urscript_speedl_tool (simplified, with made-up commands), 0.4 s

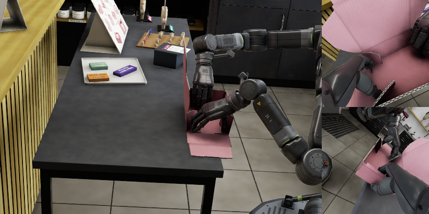R 227 790 1722, -1 100 -1, 1 -1 -100, 8, tips 16 42 123, 22 64 124, 4 64 124, -13 65 121, -27 64 109. L 226 794 1526, -5 96 27, 100 5 0, 85, tips 10 3 124, 21 -97 126, 4 -97 125, -13 -99 122, -28 -98 106. Base. Camera 1614, 3 43 90, 100 -7 0

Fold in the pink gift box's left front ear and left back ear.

right: speedl(in_tool([-0.001, -0.001, 0.000, 0.00, 0.00, 0.00]), a=5)
right: rq_move(255)
right: set_thumb([0.000, 0.000, 0.000])
right: set_index([0.000, 0.000, 0.000])
right: set_middle([0.000, 0.000, 0.000])
right: set_ring([0.000, 0.000, 0.000])
right: set_little([0.000, 0.000, 0.000])
left: speedl(in_tool([0.053, 0.000, 0.017, -0.01, -0.29, 0.00]), a=5)
left: rq_move(54)
left: set_thumb([-0.001, -0.030, 0.003])
left: set_index([-0.001, 0.016, 0.002])
left: set_middle([0.000, 0.007, 0.000])
left: set_ring([0.003, 0.004, 0.001])
left: set_little([0.000, 0.000, 0.000])
set_base([0.000, 0.000, 0.000])
